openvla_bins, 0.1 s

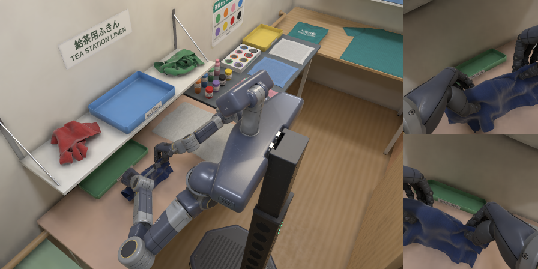R -218 134 1530, -35 76 55, -77 -57 29, 1, tips 15 32 125, 21 47 125, 4 48 126, -12 47 121, -28 49 109. L -301 213 1455, 4 42 91, 78 56 -29, 34, tips 15 -13 125, 22 -62 126, 4 -62 125, -13 -61 122, -28 -57 109. Base. Camera 1279, 0 -69 -72

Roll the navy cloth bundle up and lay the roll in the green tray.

121 122 127 132 123 132 0 128 128 128 128 128 128 128 128 128 128 128 128 128 128 128 122 123 126 132 124 131 50 128 128 128 128 128 128 128 128 128 128 128 128 128 128 128 128 128 128
